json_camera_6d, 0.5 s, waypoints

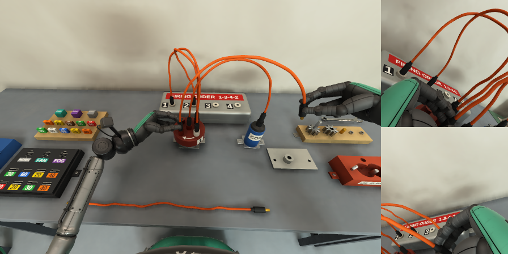R 271 -48 359, -86 18 48, 21 -73 65, 8, tips 14 35 124, 25 56 125, 6 59 125, -10 43 56, -22 42 51. L -42 -10 504, 99 10 9, -2 79 -61, 7, tips 16 -35 125, 25 -56 125, 7 -58 126, -10 -43 56, -22 -42 51. Base. Camera 498, 0 -66 -75
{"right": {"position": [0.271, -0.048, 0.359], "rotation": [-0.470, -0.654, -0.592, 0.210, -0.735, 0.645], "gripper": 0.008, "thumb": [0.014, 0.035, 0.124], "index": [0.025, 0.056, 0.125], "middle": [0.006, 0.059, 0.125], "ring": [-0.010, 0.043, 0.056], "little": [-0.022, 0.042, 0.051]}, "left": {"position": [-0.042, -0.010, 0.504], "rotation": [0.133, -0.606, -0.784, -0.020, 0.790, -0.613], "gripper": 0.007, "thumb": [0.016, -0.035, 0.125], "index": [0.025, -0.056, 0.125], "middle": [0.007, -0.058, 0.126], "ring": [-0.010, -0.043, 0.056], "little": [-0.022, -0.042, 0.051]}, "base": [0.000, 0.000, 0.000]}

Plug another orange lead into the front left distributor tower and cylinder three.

{"right": {"position": [0.271, -0.049, 0.360], "rotation": [-0.465, -0.653, -0.598, 0.214, -0.738, 0.639], "gripper": 0.000, "thumb": [0.017, 0.061, 0.113], "index": [0.022, 0.044, 0.120], "middle": [0.005, 0.048, 0.119], "ring": [-0.011, 0.043, 0.056], "little": [-0.022, 0.042, 0.051]}, "left": {"position": [-0.042, 0.002, 0.515], "rotation": [0.134, -0.552, -0.823, -0.027, 0.828, -0.560], "gripper": 0.000, "thumb": [0.021, -0.078, 0.100], "index": [0.019, -0.034, 0.115], "middle": [0.005, -0.035, 0.113], "ring": [-0.010, -0.043, 0.056], "little": [-0.021, -0.041, 0.052]}, "base": [0.000, 0.000, 0.000]}
